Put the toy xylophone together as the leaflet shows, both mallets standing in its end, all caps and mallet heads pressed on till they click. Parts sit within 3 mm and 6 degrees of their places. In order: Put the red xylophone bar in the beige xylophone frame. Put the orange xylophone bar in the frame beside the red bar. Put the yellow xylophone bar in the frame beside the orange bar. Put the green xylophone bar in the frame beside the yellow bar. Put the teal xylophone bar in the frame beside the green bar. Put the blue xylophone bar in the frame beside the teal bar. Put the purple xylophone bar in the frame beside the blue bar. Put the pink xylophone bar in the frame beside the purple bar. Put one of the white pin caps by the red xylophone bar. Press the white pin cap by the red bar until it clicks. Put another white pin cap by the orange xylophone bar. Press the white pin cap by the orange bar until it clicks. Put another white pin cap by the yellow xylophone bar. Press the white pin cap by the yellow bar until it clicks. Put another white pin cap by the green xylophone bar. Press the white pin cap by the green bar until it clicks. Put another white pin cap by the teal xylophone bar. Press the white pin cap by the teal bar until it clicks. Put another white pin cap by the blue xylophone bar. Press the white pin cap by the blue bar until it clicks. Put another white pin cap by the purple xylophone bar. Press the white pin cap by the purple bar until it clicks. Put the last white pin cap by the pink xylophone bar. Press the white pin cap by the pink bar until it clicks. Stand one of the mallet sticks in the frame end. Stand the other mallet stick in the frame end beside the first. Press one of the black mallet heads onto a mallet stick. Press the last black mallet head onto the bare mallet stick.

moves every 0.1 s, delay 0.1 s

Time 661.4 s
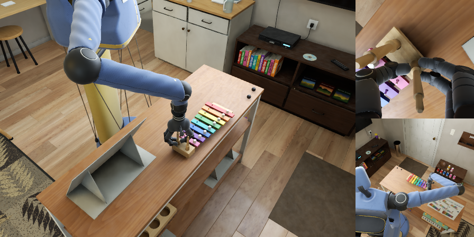C544 R506769485500600500401500486013t500480658i515516660m485515660e425624444

R499478501t500491501i500510500m500512500
R499465501e489488498
R499455502t500497500i500505500
R502450504
R511458516
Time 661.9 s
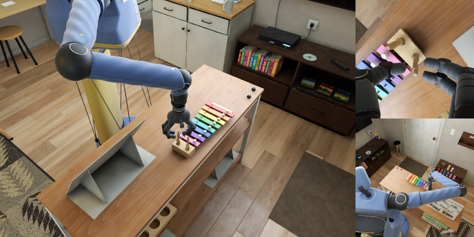C544 R506753485501600500401501486033t500471659i515527660m485527660e420619443

R522470530
R530484538499500501500
R533495542e553496509
R532501543e554497512
R531502543
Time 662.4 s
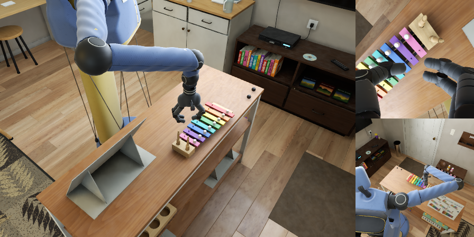C544 R520743503500600500401500486034t500471659i515527660m485528660e436616445

R530503543
R531503543
R533503541e548503520
R533504541e547503522
R535504541e547505525
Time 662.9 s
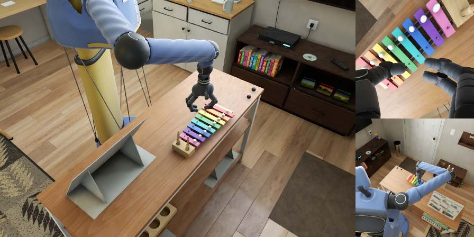C544 R538745526500600500401500486034t500471659i515527660m485528660e465617456

R535504540e546505527
R536503539
R536503538
R537502537
R538503536
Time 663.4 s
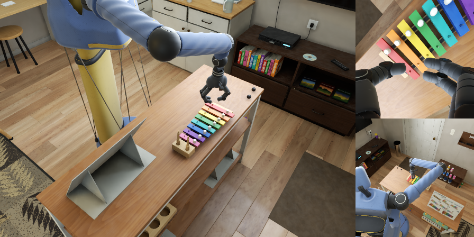C544 R558748547499600500401499486034t500471659i515527660m485528660e491619472

R539504535
R540504535e536505536
R540503533
R541503532
R542503531
